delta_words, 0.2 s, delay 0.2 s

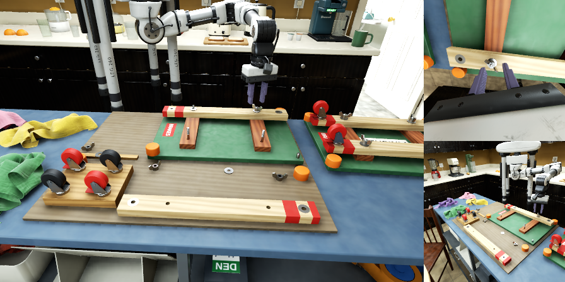R 163 349 829, 0 100 0, -95 0 -31, 35. Base. Camera 1263, 1 54 84, 100 -2 0

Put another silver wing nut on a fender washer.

R left 78 up 16 near 27 cw 6
